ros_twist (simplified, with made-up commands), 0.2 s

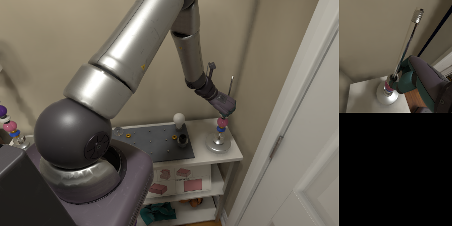R 598 -247 220, 41 -7 -91, -18 -98 0, 10, tips 16 29 124, 15 64 126, 7 45 63, -10 43 57, -22 42 51. Base. Camera -117 -219 765, 74 23 -64, 30 -95 0

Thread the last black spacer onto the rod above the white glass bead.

twist: {linear: {x: 0.000, y: 0.000, z: 0.000}, angular: {x: 0.00, y: 0.00, z: 0.00}}
gripper: {position: 0.000}
thumb: {thumb_x: -0.001, thumb_y: 0.003, thumb_z: -0.004}
index: {index_x: 0.003, index_y: -0.006, index_z: -0.004}
middle: {middle_x: 0.000, middle_y: 0.000, middle_z: 0.000}
ring: {ring_x: 0.000, ring_y: 0.000, ring_z: 0.000}
little: {little_x: 0.000, little_y: -0.005, little_z: 0.000}
cmd_vel: {linear: {x: 0.000, y: 0.000}, angular: {z: 0.00}}
